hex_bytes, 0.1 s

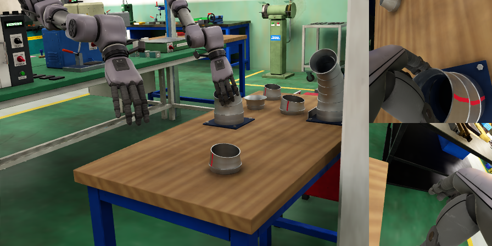R -137 270 1049, 0 100 0, 42 0 -91, 96, tips 15 -12 123, 26 105 124, 5 106 125, -16 106 122, -40 102 103. L 132 372 1656, 29 92 27, 7 -30 95, 93, tips 14 8 124, 25 -100 126, 5 -101 125, -15 -97 122, -38 -95 107. Base. Camera 485, -1 28 96, 100 5 0

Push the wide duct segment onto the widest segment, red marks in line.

8008008008008008000008008008008008008008008008008008008008008008007F77F77F08008008002847F08B87FE8067B37F48007C67FE8007F07FE800800800800800800
